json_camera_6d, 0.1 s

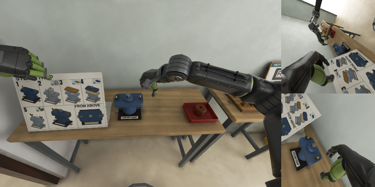R 38 -20 535, -2 61 79, -57 -66 49, 60, tips 15 9 124, 24 85 125, 6 84 125, -10 41 65, -22 38 59. L -337 -53 369, -3 19 98, -100 3 -3, 20, tips 15 -22 125, 15 -71 125, 7 -44 74, -10 -40 66, -22 -39 59. Base. Head -2 43. Camera 560, 0 -73 -68
{"right": {"position": [0.038, -0.020, 0.535], "rotation": [-0.821, 0.443, -0.361, -0.571, -0.659, 0.490], "gripper": 0.060, "thumb": [0.015, 0.009, 0.124], "index": [0.024, 0.085, 0.125], "middle": [0.006, 0.084, 0.125], "ring": [-0.010, 0.041, 0.065], "little": [-0.022, 0.038, 0.059]}, "left": {"position": [-0.337, -0.053, 0.369], "rotation": [0.036, 0.981, -0.192, -0.999, 0.030, -0.035], "gripper": 0.020, "thumb": [0.015, -0.022, 0.125], "index": [0.015, -0.071, 0.125], "middle": [0.007, -0.044, 0.074], "ring": [-0.010, -0.040, 0.066], "little": [-0.022, -0.039, 0.059]}, "base": [0.000, 0.000, 0.000], "head": [-0.035, 0.752]}

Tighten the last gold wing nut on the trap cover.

{"right": {"position": [0.076, -0.017, 0.502], "rotation": [-0.756, 0.555, -0.347, -0.653, -0.669, 0.354], "gripper": 0.060, "thumb": [0.015, 0.009, 0.125], "index": [0.024, 0.084, 0.126], "middle": [0.006, 0.085, 0.125], "ring": [-0.010, 0.041, 0.065], "little": [-0.022, 0.039, 0.059]}, "left": {"position": [-0.336, -0.053, 0.369], "rotation": [0.037, 0.981, -0.192, -0.999, 0.030, -0.035], "gripper": 0.020, "thumb": [0.015, -0.022, 0.125], "index": [0.016, -0.071, 0.125], "middle": [0.007, -0.044, 0.074], "ring": [-0.010, -0.040, 0.067], "little": [-0.022, -0.039, 0.059]}, "base": [0.000, 0.000, 0.000], "head": [-0.036, 0.751]}
